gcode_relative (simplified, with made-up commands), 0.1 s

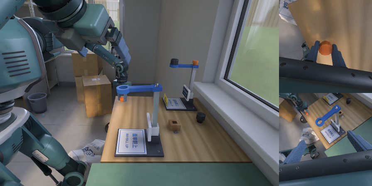R 379 -132 409, 30 68 -67, 90 -43 -3, 110. L 390 416 29, 1 0 -100, 87 -50 1, 32. Base. Camera 446 -510 478, 5 92 -40, 100 -4 4

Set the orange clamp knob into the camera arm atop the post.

T2 G91 G1 X3.6 Y-9.8 Z15.3 A0.0 B-0.1 C1.0 S0.2
